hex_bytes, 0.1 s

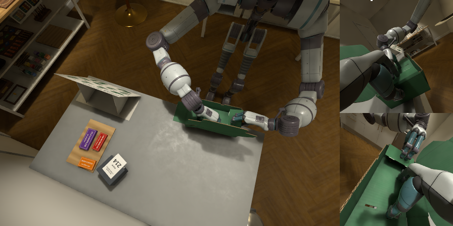R 193 1022 357, 1 100 -2, 90 -2 -43, 110, tips 21 -6 153, 29 124 155, 6 124 155. L 347 962 332, -44 89 13, 85 46 -24, 44, tips 22 -11 153, 30 -75 154, 6 -76 154. Base. Camera 1893, -4 93 38, 100 5 0

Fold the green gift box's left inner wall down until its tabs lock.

80080080080080080010F80C7FF80C80080080080080080080180582977E8027FFA758008008008008168008007E7800800800800
